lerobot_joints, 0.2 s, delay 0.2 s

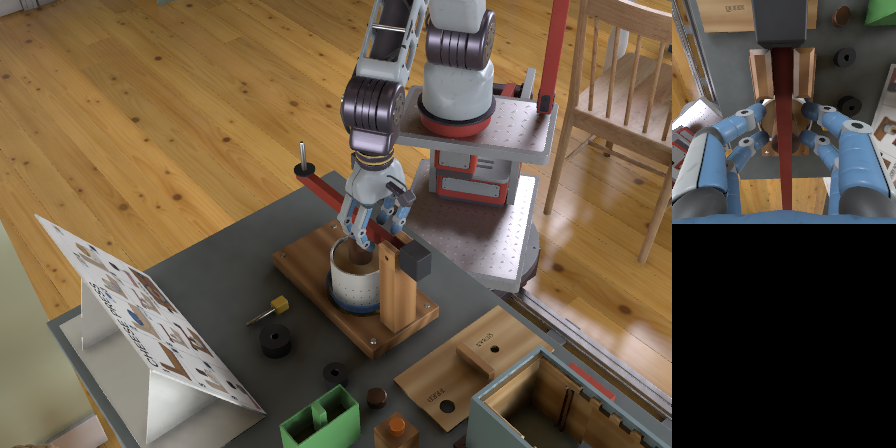R joints 4 24 102 0 53 31, 824 -37 213, 1 0 -100, 82 -57 1, 38, tips 18 -27 146, 18 27 147, -18 26 146, -18 -26 146. Torso joints 404. Base. Camera 1705 223 1087, -69 -26 -68, -30 95 -5
{"j1.pos": 3.9, "j2.pos": 24.4, "j3.pos": 101.8, "j4.pos": -0.3, "j5.pos": 53.4, "j6.pos": 31.2, "grip.pos": 30, "thumb_x.pos": 18.3, "thumb_y.pos": -26.9, "thumb_z.pos": 146.1, "index_x.pos": 18.4, "index_y.pos": 27.0, "index_z.pos": 146.6, "middle_x.pos": -18.4, "middle_y.pos": 26.4, "middle_z.pos": 146.4, "ring_x.pos": -18.4, "ring_y.pos": -26.3, "ring_z.pos": 146.3, "t1.pos": 404.2, "forward.pos": 0.0, "left.pos": 0.0, "turn_left.pos": 0.0}

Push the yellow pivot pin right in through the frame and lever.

{"j1.pos": 4.5, "j2.pos": 21.8, "j3.pos": 98.6, "j4.pos": -0.2, "j5.pos": 59.1, "j6.pos": 26.8, "grip.pos": 31, "thumb_x.pos": 18.3, "thumb_y.pos": -27.2, "thumb_z.pos": 146.2, "index_x.pos": 18.4, "index_y.pos": 27.9, "index_z.pos": 145.9, "middle_x.pos": -18.4, "middle_y.pos": 26.7, "middle_z.pos": 146.5, "ring_x.pos": -18.4, "ring_y.pos": -27.0, "ring_z.pos": 145.6, "t1.pos": 404.3, "forward.pos": 0.0, "left.pos": 0.1, "turn_left.pos": 0.0}
